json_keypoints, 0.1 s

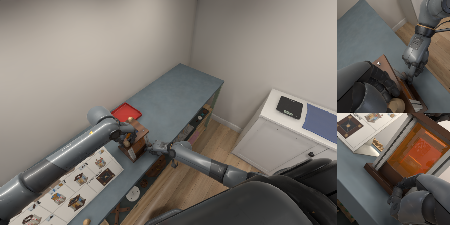R 486 -74 5, 22 25 -94, 64 69 34, 0, tips 35 77 94, 30 110 121, 6 40 65, -13 37 60. L 494 54 202, -16 27 -95, -49 82 31, 31, tips 17 -23 123, 26 -71 124, 6 -70 125, -13 -40 66. Base. Camera 120 -27 800, 61 -23 -76, -35 -94 0
{"right": {"points": [458.8, -104.5, 117.4, 479.4, -80.9, 1.1, 492.1, -67.0, 7.9], "thumb": [35.2, 77.4, 94.4], "index": [29.5, 110.2, 120.9], "middle": [5.6, 40.4, 64.9], "ring": [-13.0, 37.1, 59.9]}, "left": {"points": [513.0, 21.5, 315.8, 481.7, 74.3, 209.7, 506.4, 33.1, 193.9], "thumb": [17.2, -23.4, 123.5], "index": [25.7, -70.7, 124.5], "middle": [5.6, -70.2, 124.5], "ring": [-13.1, -40.4, 66.3]}, "base": [0.0, 0.0, 0.000]}

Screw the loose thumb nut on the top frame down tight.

{"right": {"points": [460.2, -104.3, 109.6, 478.4, -83.6, -7.6, 491.2, -69.6, -1.5], "thumb": [35.2, 77.3, 94.4], "index": [28.5, 99.2, 123.9], "middle": [5.6, 40.4, 64.8], "ring": [-12.7, 37.1, 59.8]}, "left": {"points": [528.9, 33.3, 314.7, 476.2, 64.8, 208.6, 517.7, 40.3, 192.8], "thumb": [17.3, -23.7, 123.5], "index": [25.2, -70.0, 124.4], "middle": [5.6, -70.6, 124.6], "ring": [-13.2, -40.3, 66.4]}}
